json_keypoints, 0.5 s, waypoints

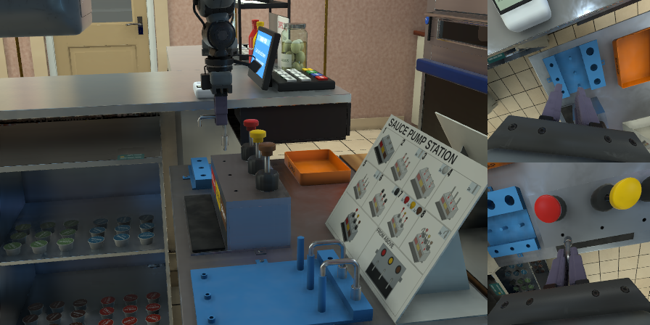R 378 89 229, 0 0 -100, -2 -100 0, 9. L 416 384 275, 0 0 -100, 86 -51 0, 26. Base. Camera 217 -1286 561, 15 94 -31, 99 -16 -2
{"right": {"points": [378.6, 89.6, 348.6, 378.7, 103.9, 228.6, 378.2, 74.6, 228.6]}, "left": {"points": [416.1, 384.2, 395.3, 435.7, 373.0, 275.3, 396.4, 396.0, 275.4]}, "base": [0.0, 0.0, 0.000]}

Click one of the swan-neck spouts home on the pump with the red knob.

{"right": {"points": [370.3, 105.3, 326.8, 370.7, 118.5, 206.8, 370.4, 92.5, 206.8]}, "left": {"points": [415.8, 384.2, 395.2, 435.4, 372.9, 275.2, 396.1, 395.9, 275.2]}}
